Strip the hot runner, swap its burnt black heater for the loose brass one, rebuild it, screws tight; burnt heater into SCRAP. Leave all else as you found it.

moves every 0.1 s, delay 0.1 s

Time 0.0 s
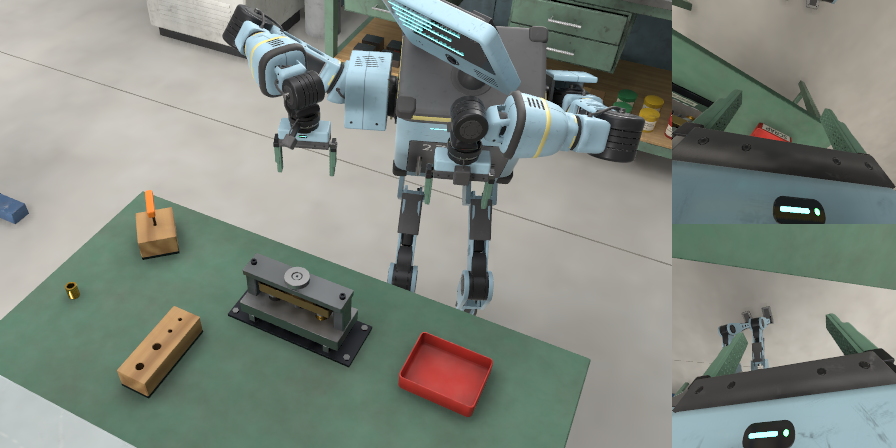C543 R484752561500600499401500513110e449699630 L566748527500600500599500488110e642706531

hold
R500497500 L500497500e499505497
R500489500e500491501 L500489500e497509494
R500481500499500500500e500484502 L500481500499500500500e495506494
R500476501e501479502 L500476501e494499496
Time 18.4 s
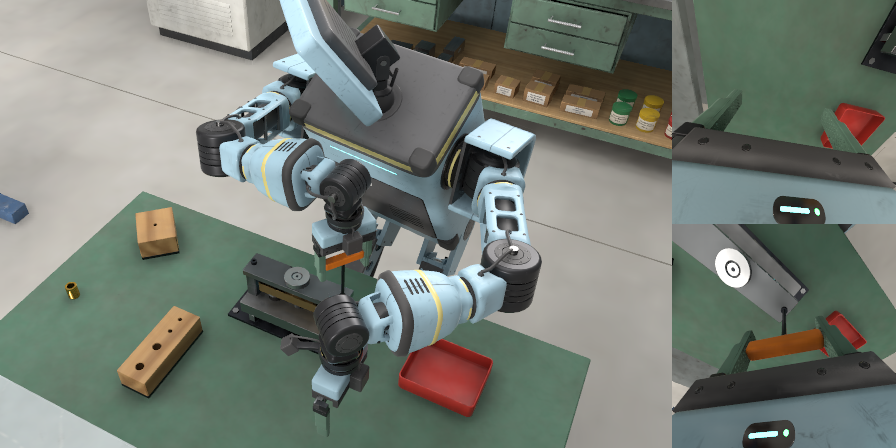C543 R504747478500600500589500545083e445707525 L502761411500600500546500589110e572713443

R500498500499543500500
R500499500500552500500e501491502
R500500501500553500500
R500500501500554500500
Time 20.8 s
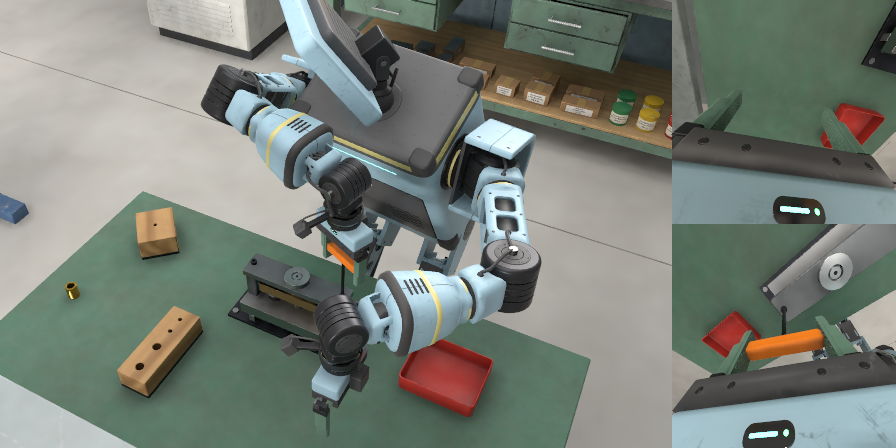C543 R504746478500600500447500585083e452682533 L502761411500600500546500589110e572713443

R499500500500551500500e511485507
R499501500500533500500
R500502500e499501499
R500504500e495508496
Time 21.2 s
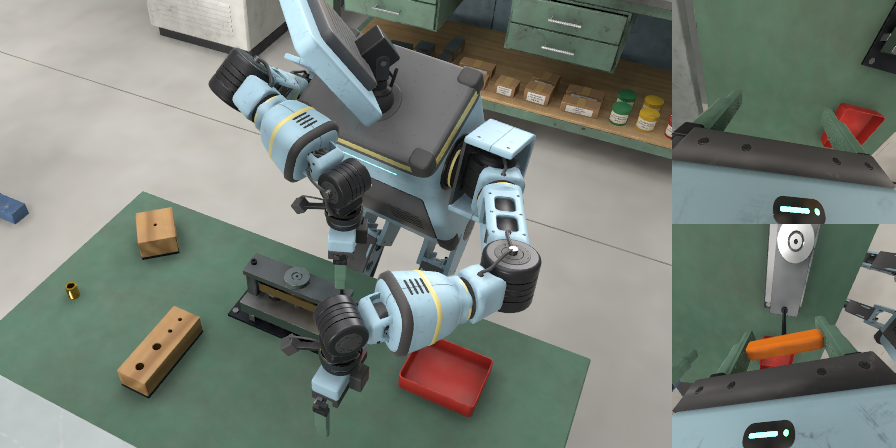C543 R504746478500600500513500599083e456676536 L502761411500600500546500589110e572713443

R500505500500500500500e495508496
R500504500e497505497
hold
hold
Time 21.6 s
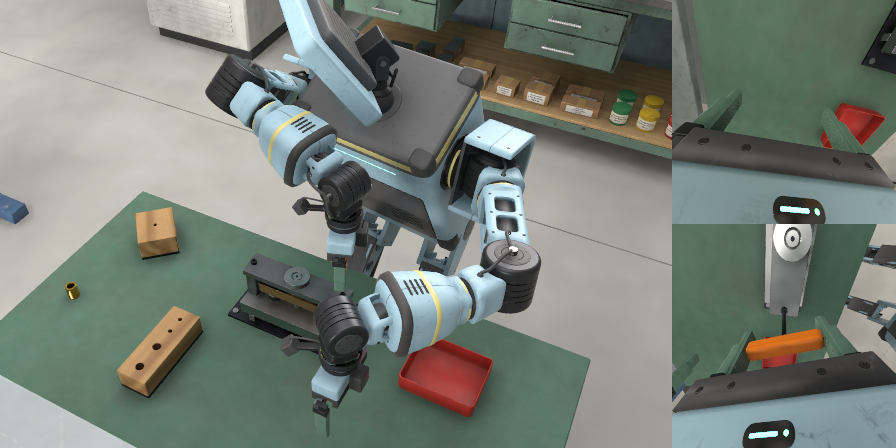C543 R504748478500600500515500599083e454679535 L502761411500600500546500589110e572713443

hold
R500501500500477500500
R500501500500454500500
R500500500500447500500e491514494
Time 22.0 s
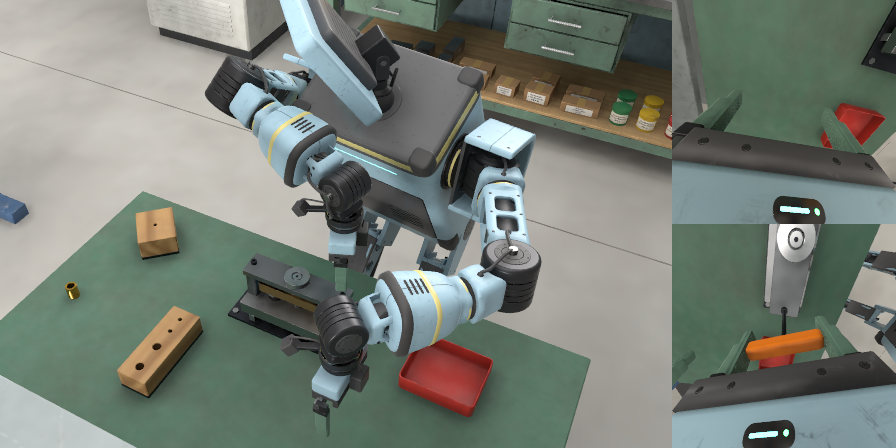C543 R504748478500600500501500600083e453680534 L502761411500600500546500589110e572713443

R500500500501446499500
R500500500501445499500e492514495
R500500500501446500500
R500500500500447500500
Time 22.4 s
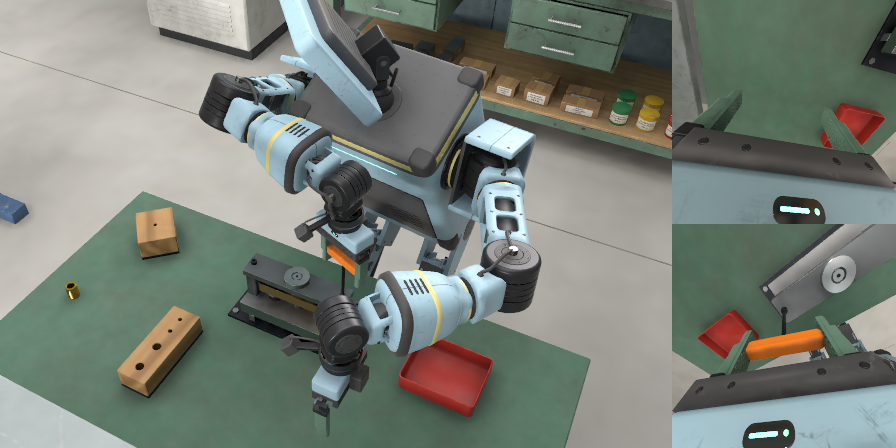C543 R504748478500600500427500569083e449687531 L502761411500600500546500589110e572713443

R500500500500447500500e495512496
R500500500501446499500
R500499500501446499500e495511497
R500499500500447499500
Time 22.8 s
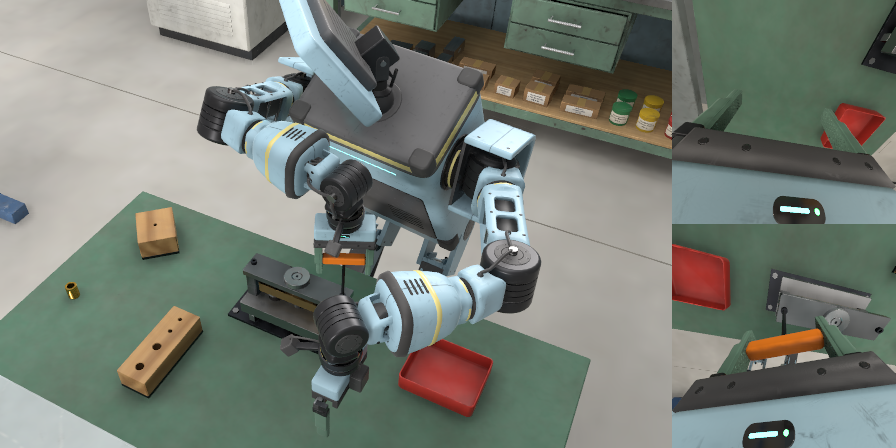C543 R504748478500600500400500494083e447693529 L502761411500600500546500589110e572714443

R500499501500447500500
R500500500500446500500e497511497
R500500500501446500500
R500500500501447500500e499509497
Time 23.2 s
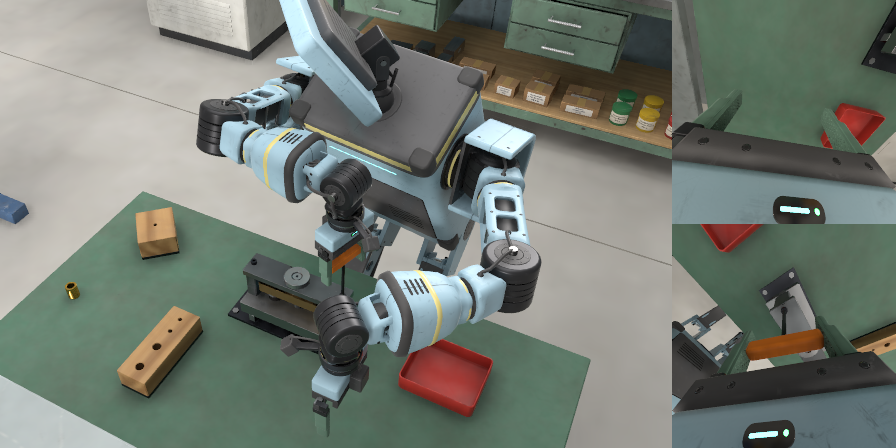C543 R504748478500600500437500423083e446698528 L502761411500600500546500589110e572713443

R500500500500447499500
R500500500500446499500
R500500500500446499500e498509498
R500500500501447500500
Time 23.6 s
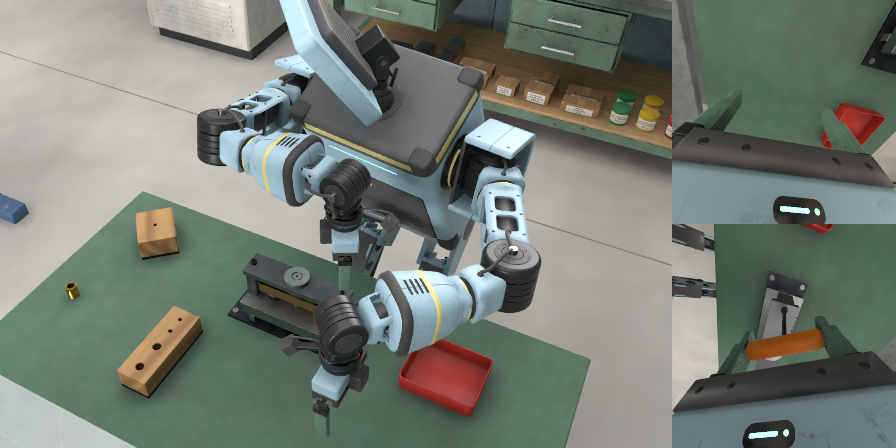C543 R504748478500600500513500401083e445703526 L502761411500600500546500589110e572713443

R500500500500447500500e500506498
R500500500500446499500
R500500500501446499500
R500500499501446500500e501506498
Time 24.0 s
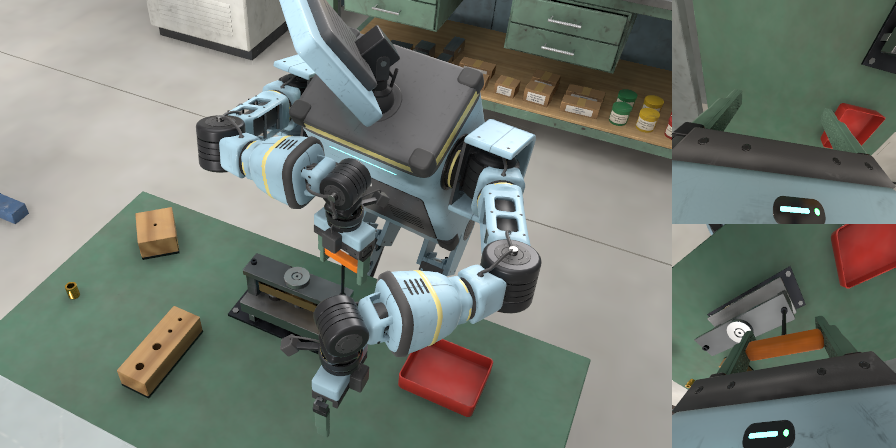C543 R504748478500600500581500442083e444706525 L502761411500600500546500589110e572713443

R500500500500446500500
R500500500500447499500
R500499499501451499500e501505498
R500496499501469500500
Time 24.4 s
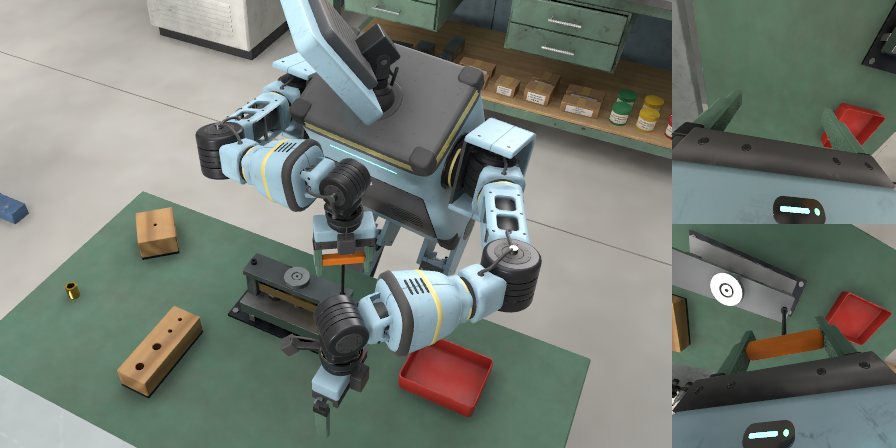C543 R504748478500600500598500520083e445710524 L502761411500600500546500589110e572713443

R501494500500493500500e501487503
R500495501499521500500e498481506
R499498501499543500500e499486504
R500500500500552500500
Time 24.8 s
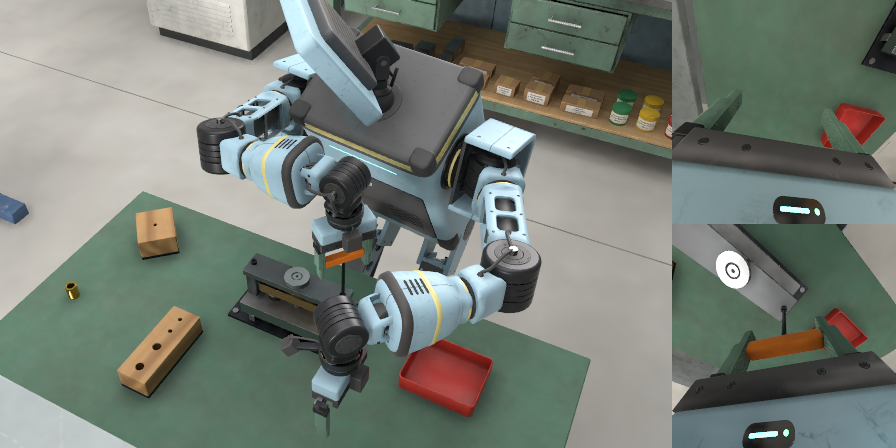C543 R504746478500600500595500532083e445705525 L502761411500600500546500589110e572713443

R500500500500553500500e500491503
R500500500500553501500
R500499500500553501500e502489503
R500500500499554501500
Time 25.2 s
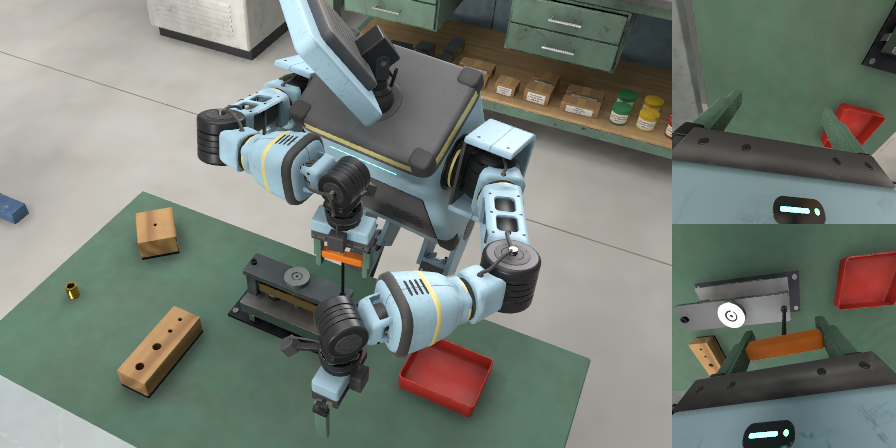C543 R504746478500600500589500454083e445702526 L502761411500600500546500589110e572713443

R500500501499554500500e501488504
R500500501500553500500
R500500500500553500500
R500500500500553500500
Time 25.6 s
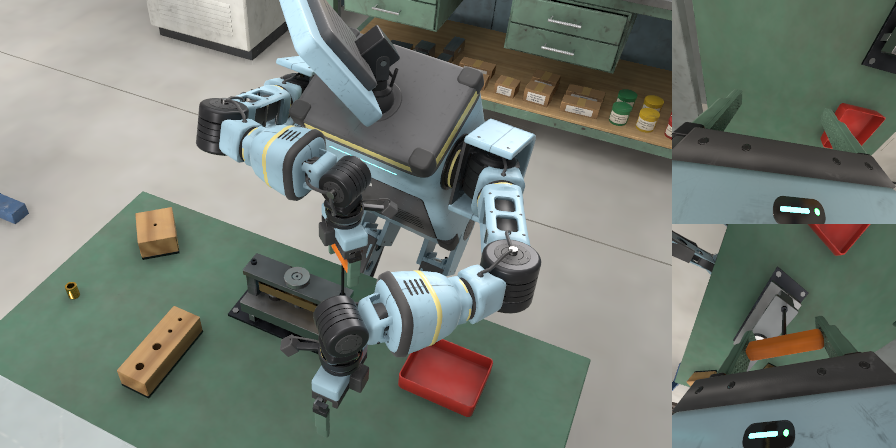C543 R504746478500600500527500404083e446697528 L502761411500600500546500589110e572713443

R500500500499552500500
R500499500499552501500
R501499500500553501500e505488504
R501500500500553500500
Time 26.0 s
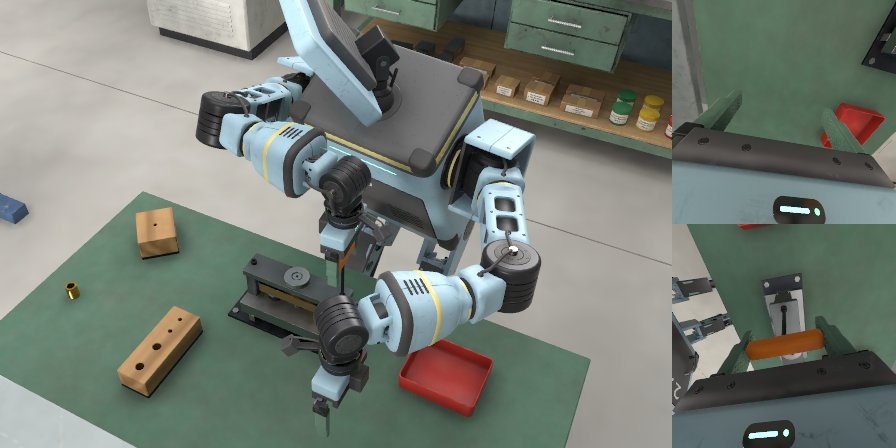C543 R504746478500600499450499414083e446694529 L502761411500600500546500589110e572713443

R500500500500553500500e505486505
R500500499499554500500
R500500499499554500500
R500500500500553500500e507486506
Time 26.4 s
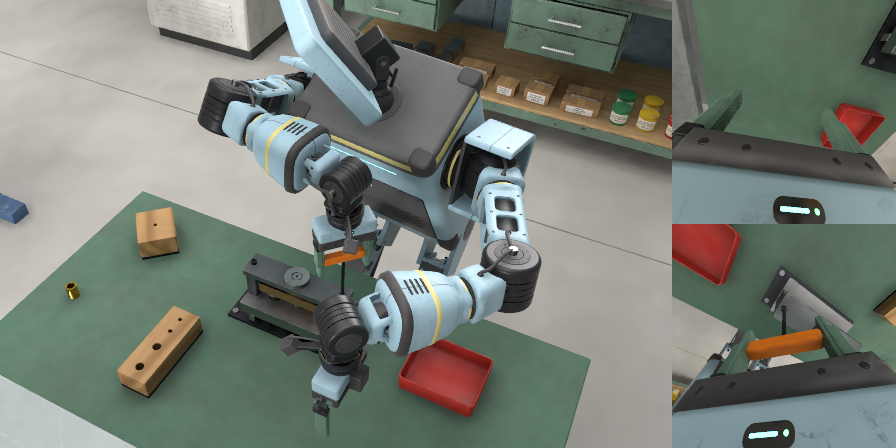C543 R504746478500600500402500478083e449688531 L502761411500600500546500589110e572713443

R500499500500553500500
R500500500500554501500
R500500500500554501500e510485507
R499500500499554500500
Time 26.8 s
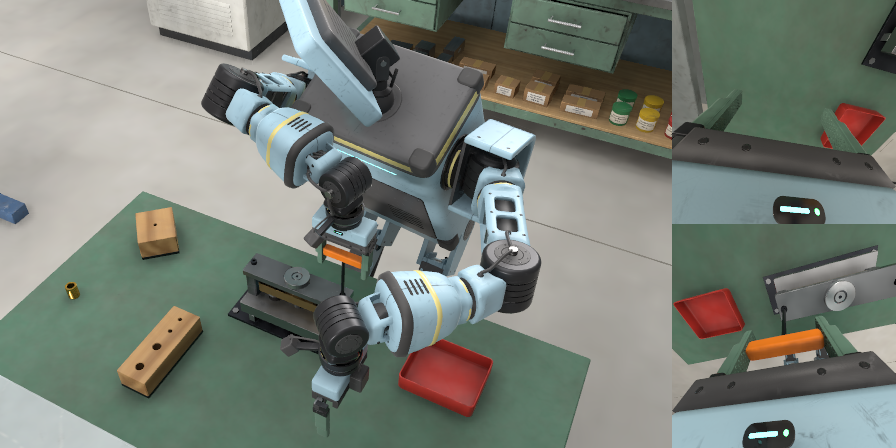C543 R504746478500600500417500556083e452682533 L502761411500600500546500589110e572713443

R499499500499553500500e511484508
R500500500500552500500
R500500500499550501500
R500501500500534501500e504496502
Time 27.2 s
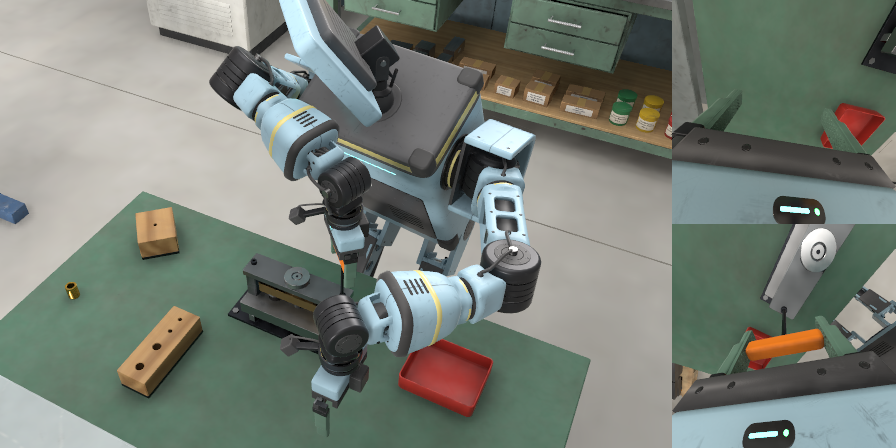C543 R504746478500600500484500599083e457675537 L502761411500600500546500589110e572713443

R500502500500513500500
R500504500e494507496
R500505500e493508496
R499504500e496505497
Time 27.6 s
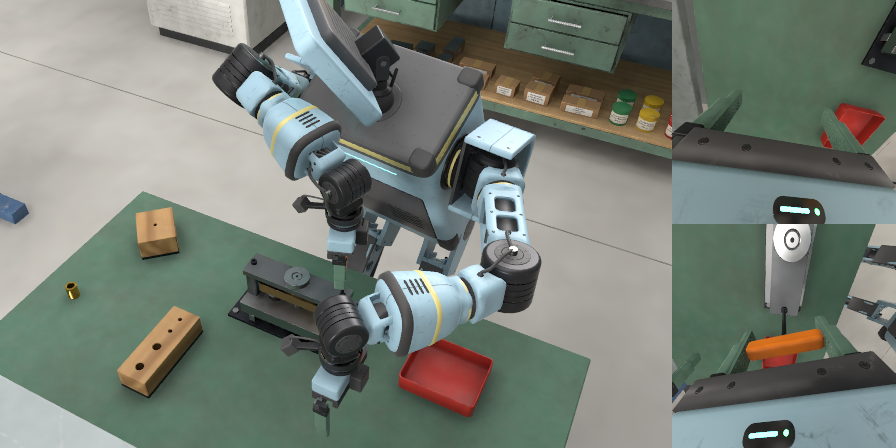C543 R504747478500600500515500599083e457675537 L502761411500600500546500589110e572713443

Re499502499
hold
hold
R500501500500477500500e489515492
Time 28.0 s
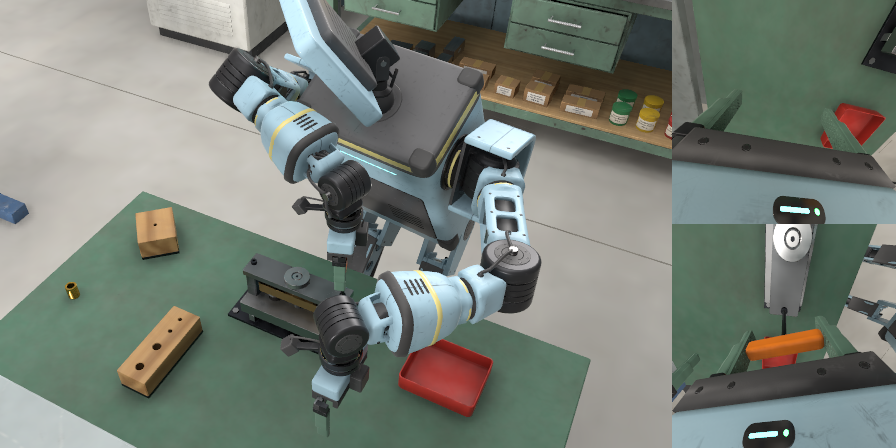C543 R504748478500600500515500599083e456677536 L502761412500600500546500589110e572714443

R500501500500454500500
R500500500501447500500
R500500500501447500500e492515493
R500500500501446500500
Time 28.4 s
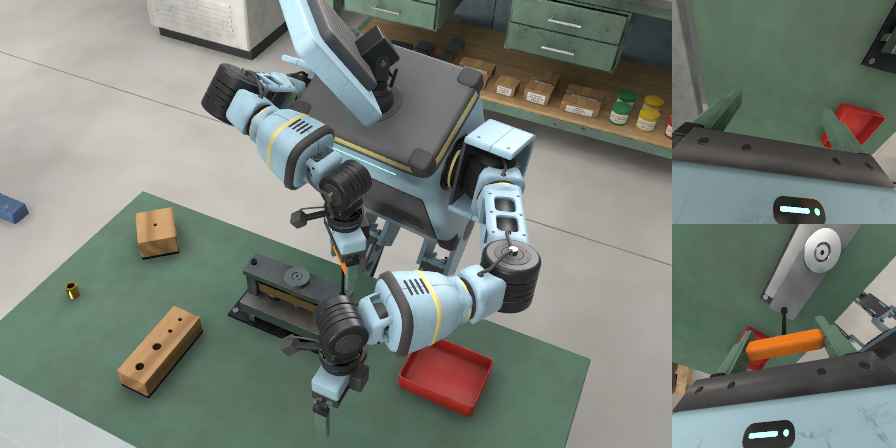C543 R504748478500600500461500592083e451684533 L502761411500600500546500589110e572713443

R500499500501446500500e494513495
R500499500501447499500
R500499500501447499500e495513495
R500500500500446500500
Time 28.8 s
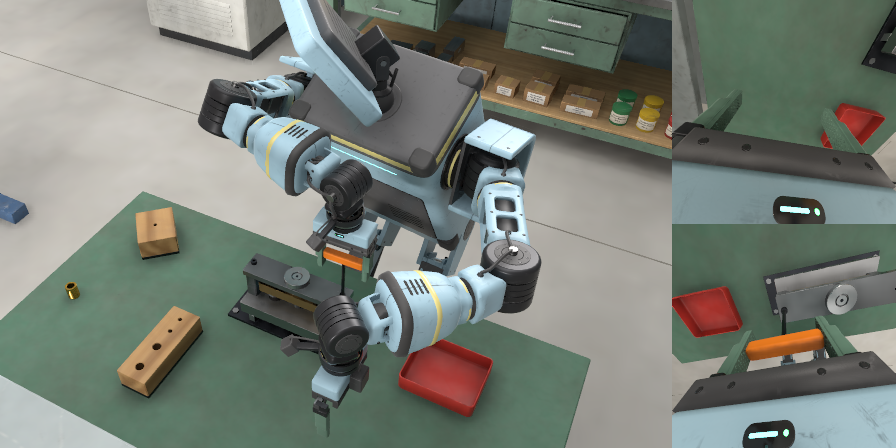C543 R504748478500600500406500535083e448690530 L502761411500600500546500589110e572713443

R500500501500447500500e496510497
R500500500501448499500
R500500500501448500500e498507498
R500500500500448500500
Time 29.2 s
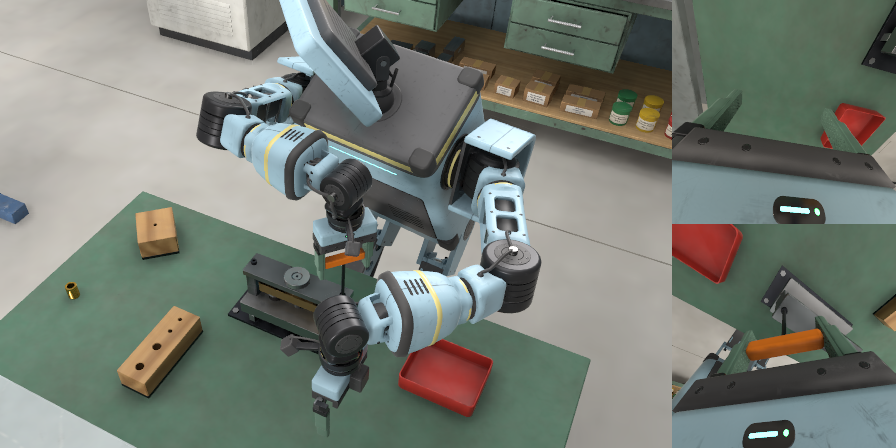C543 R504748478500600500410500456083e446695528 L502761411500600500546500589110e572713443

R500499500500447500500e498507498
R500499500501446499500
R500499500501446499500e498510497
R500500500500447499500
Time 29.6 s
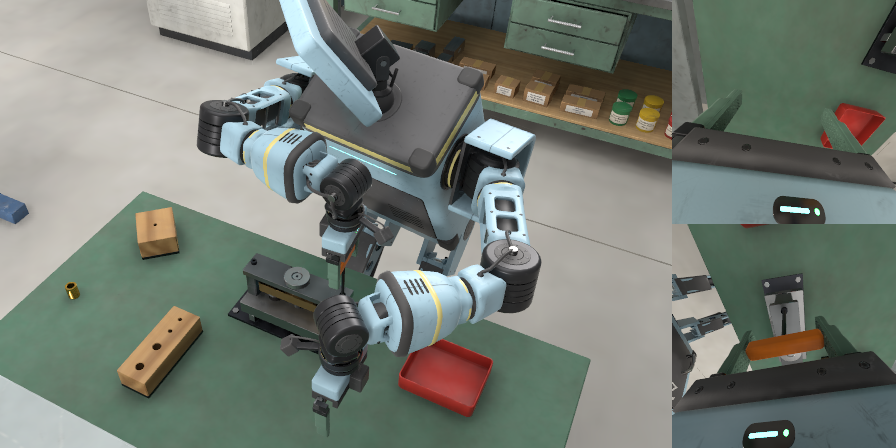C543 R504747478500600500470500404083e446699527 L502761411500600500546500589110e572713443

R500500500500447500500e498509498
R500500500500446500500
R500500500500446499500e499507498
R500499500500447499500
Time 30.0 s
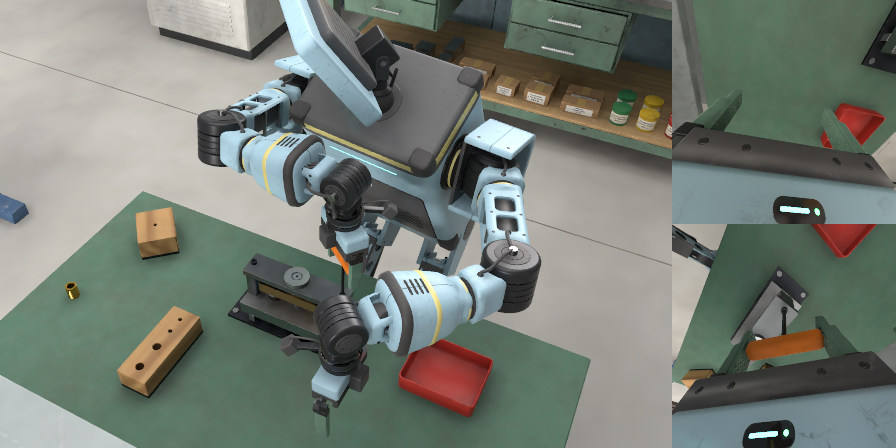C543 R504747478500600500550500413083e445703526 L502761411500600500546500589110e572713443

R500499499500447499500
R500499499500446500500e501508497
R500499499500446500500
R500499499500446500500e501505498
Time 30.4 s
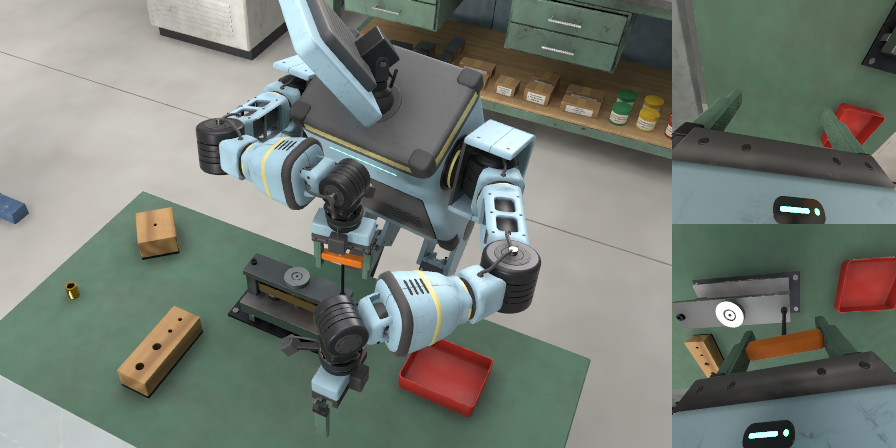C543 R504747478500600500597500477083e445707525 L502761411500600500546500589110e572714443

R500499499500449499500
R500497500500467499500
R501495500500490500500
R501495500500519500500e502492501
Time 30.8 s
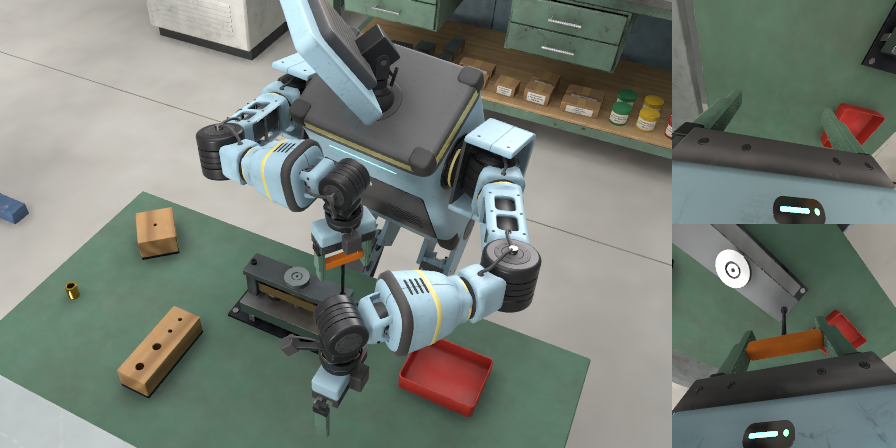C543 R504747478501600500590499544083e445710524 L502761411500600500546500589110e572713443

R500497500499542500500e499490503
R499499501499551501500
R500500501500553500500
R500501500500553500500e499492503
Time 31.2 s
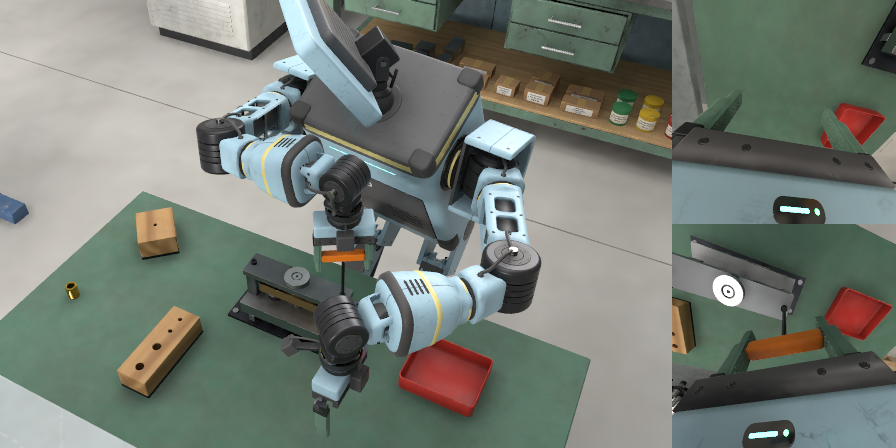C543 R504745478500600499600500495083e445706525 L502761411500600500546500589110e572713443

R500500500500553501500
R501499500500554500500
R500501501500554500500e500491503
R499500500500553501500
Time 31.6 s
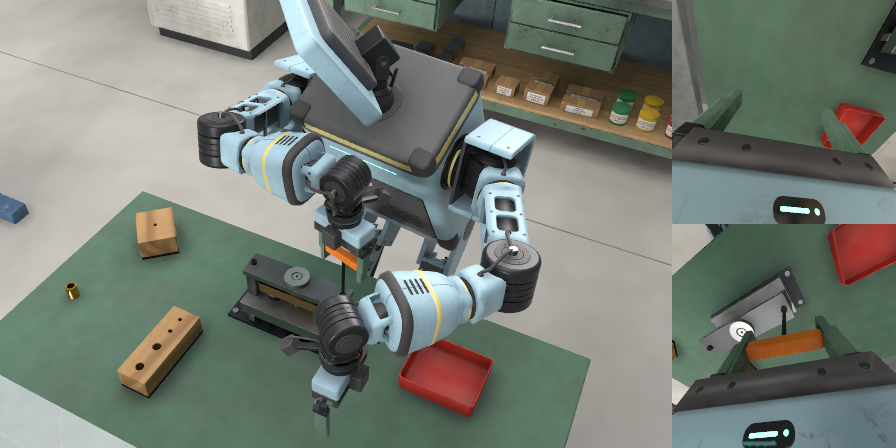C543 R504746478500600500565500424083e445703526 L502761411500600500546500589110e572713443

R500499500499553501500
R501500500499554500500e501489504
R501500500499554500500
R500499500500554500500e502488504
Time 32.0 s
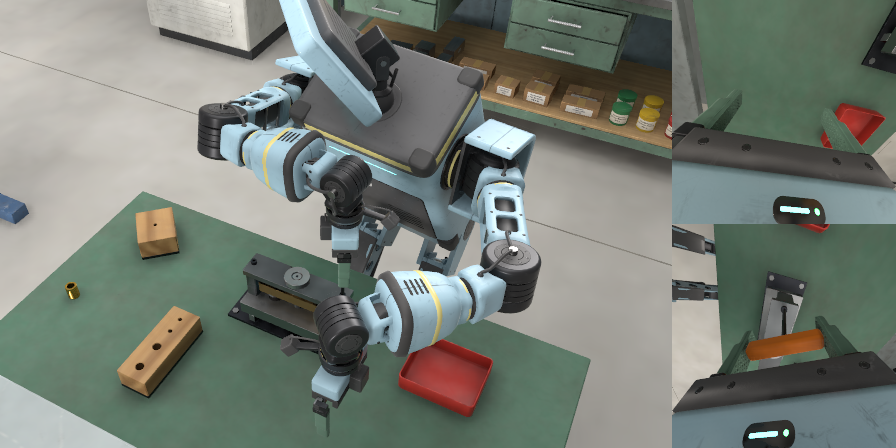C543 R504746478500600500489500401083e446698527 L502761411500600500546500589110e572714443

R500500500500553500500
R500500500500552500500
R500500500500552500500
R500499500499552501500
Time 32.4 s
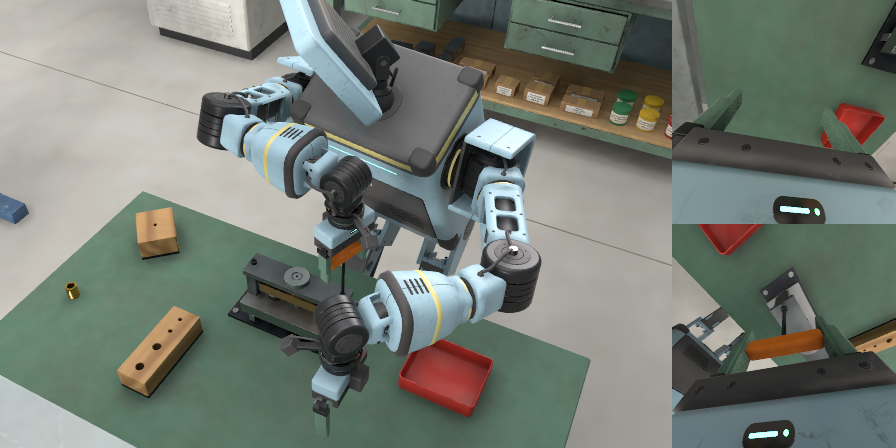C543 R504746478500600500420500440083e447694529 L502761411500600500546500589110e572713443

R500500500499553501500
R500500500500553500500e504488505
R500500499500554500500
R500500500499554500500
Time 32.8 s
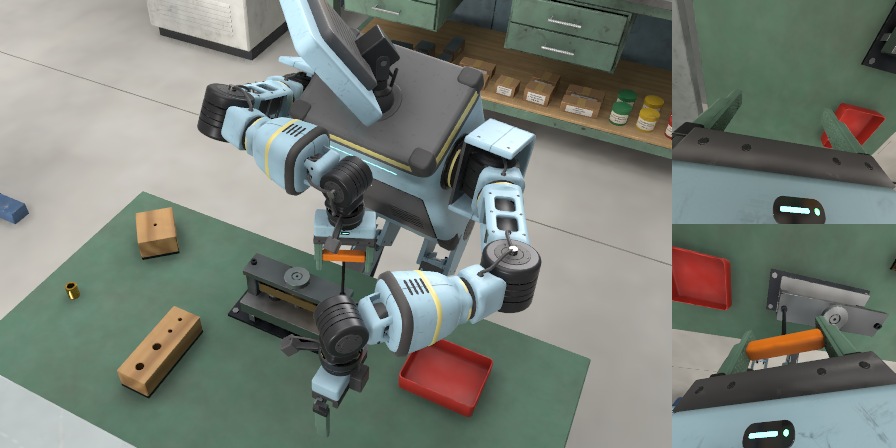C543 R504746478500600500401500516083e448690530 L502761411500600500546500589110e572713443

R500500500499553500500e506485506
R499499500500553500500
R500499500500554501500
R500500500500554501500e510485507
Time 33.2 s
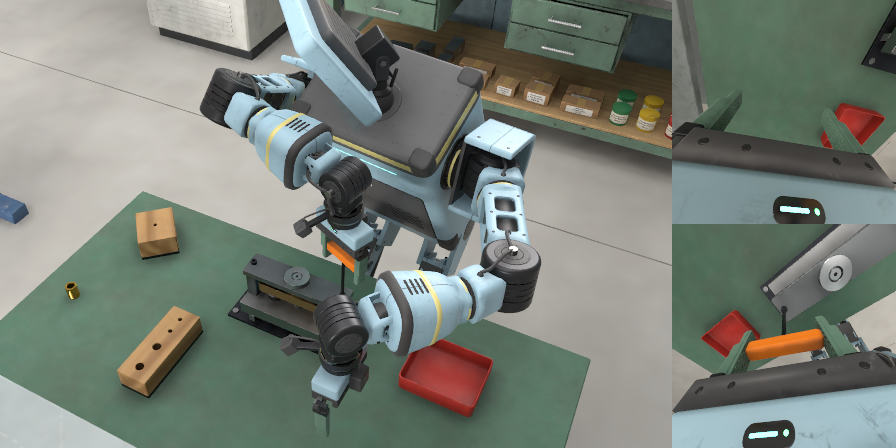C543 R504745478500600500445500583083e451684533 L502761411500600500546500589110e572713443

R499500500499552500500
R499501500499535500500
R500502500500513500500
R500504500500502500500e497506496
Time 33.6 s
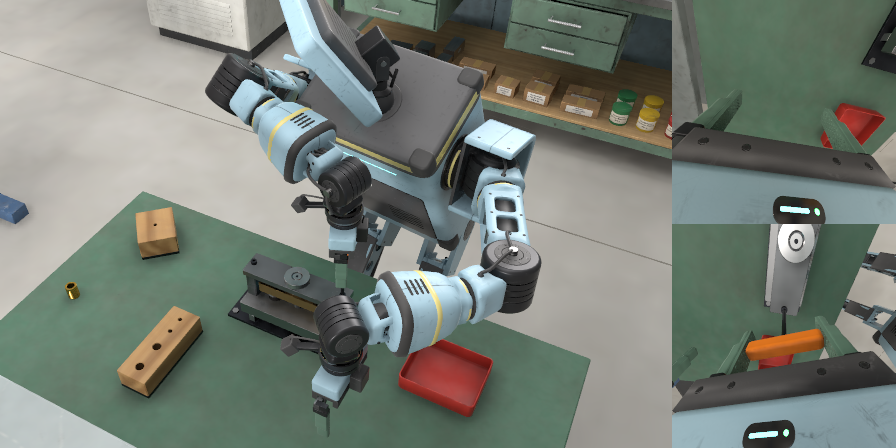C543 R504746478500600500513500599083e454679535 L502761411500600500546500589110e572714443

R500505500e494509495
R500504500500500500500e496506497
hold
hold
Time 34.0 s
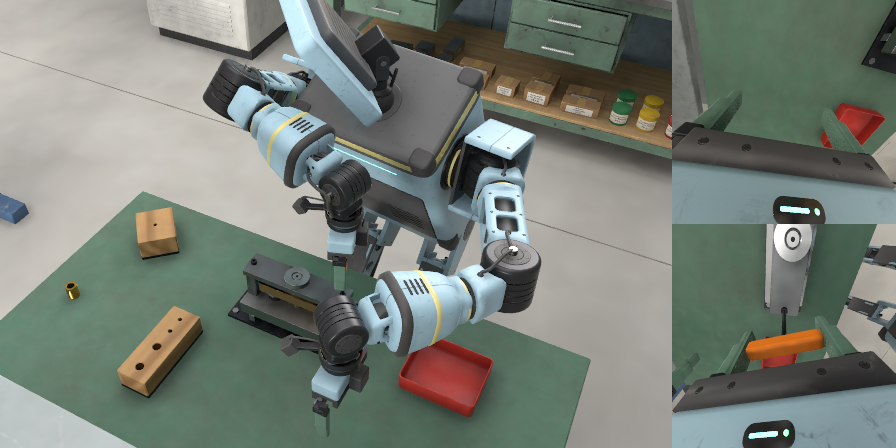C543 R504747478500600500515500599083e453681534 L502761411500600500546500589110e572713443

R500501500500477500500
R500500500501454500500
R500500500501447500500e493514494
R500499500501446499500
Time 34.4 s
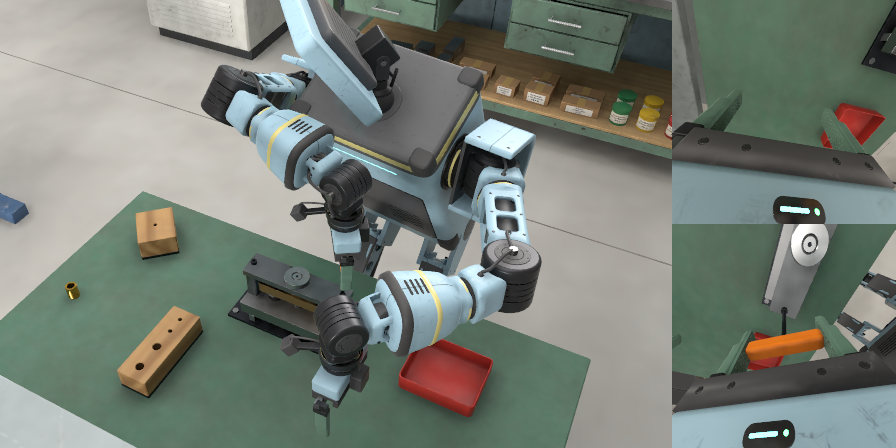C543 R504747478500600500481500598083e451684532 L502761411500600500546500589110e572713443

R500499500501446499500e494513495
R500499500501447500500
R500499500500447500500
R500499500500447499500e495512496
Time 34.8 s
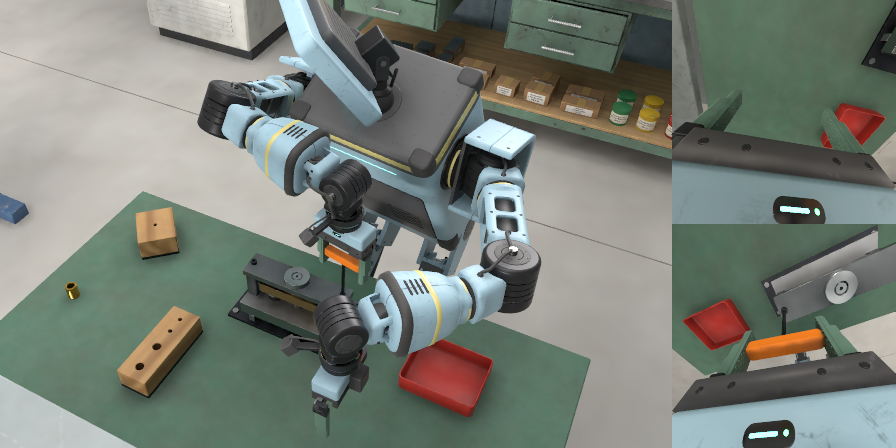C543 R504747478500600500415500553083e448690530 L502761411500600500546500589110e572713443

R500499500501447499500
R500499500501446500500e498511496
R500499501500446500500
R500500501500447500500e498509497
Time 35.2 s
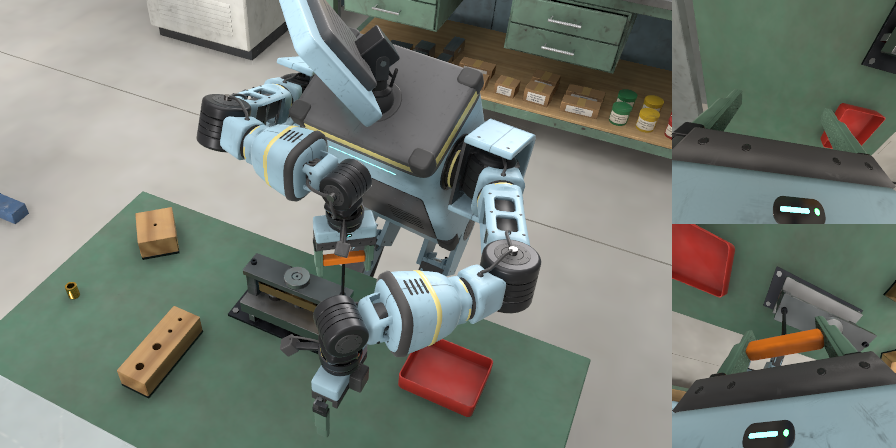C543 R504747478500600500403500474083e446696528 L502761411500600500546500589110e572713443

R500500500501447500500
R500500500501446500500
R500500500500446499500e497509498
R500500500500446499500
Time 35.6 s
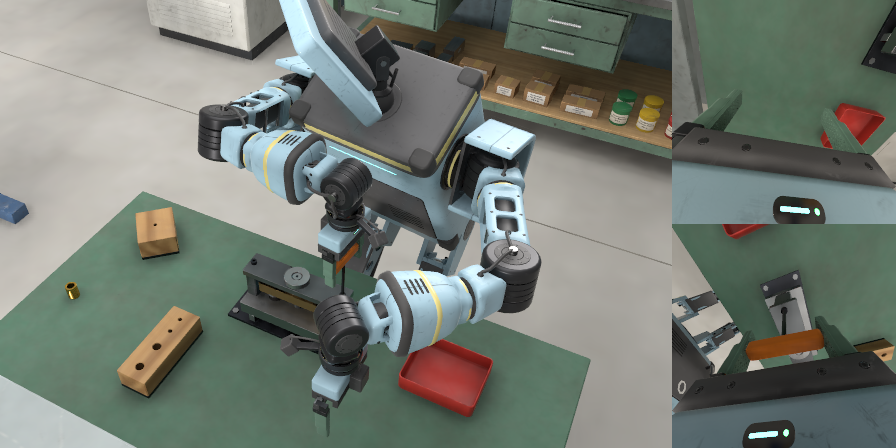C543 R504747478500600500453500412083e445701527 L502761411500600500546500589110e572713443

R500500500500446500500
R500500500500447500500e499508498
R500500499501447500500
R500500499501446499500e500507498
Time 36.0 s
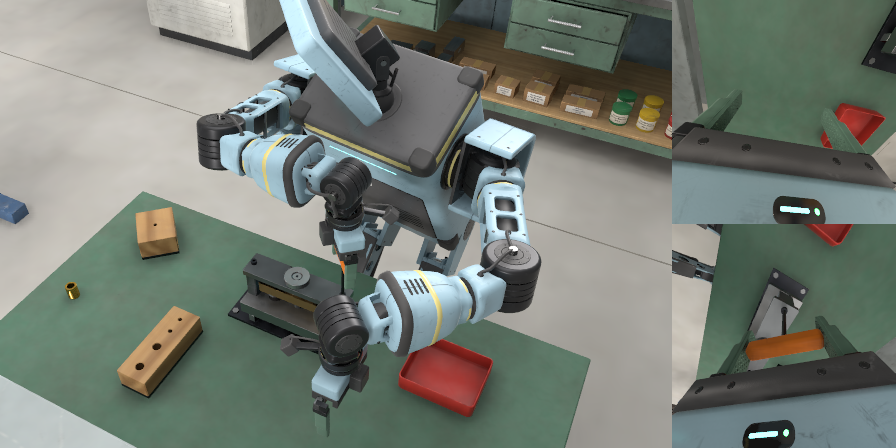C543 R504747478500600500533500405083e445705526 L502761411500600500546500589110e572713443

R500500500500446499500
R500500500499446499500
R500499499500446499500e499507499
R500499499501447500500e501499500
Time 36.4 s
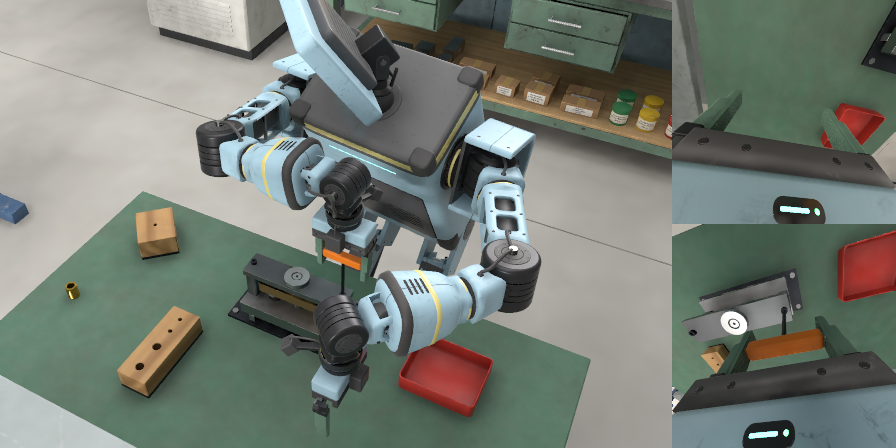C543 R504747478500600500592500460083e445708525 L502761411500600500546500589110e572713443

R501500499500447500500e499492503
R500499500500450499500
R500496499500469499500
R500494500500493500500
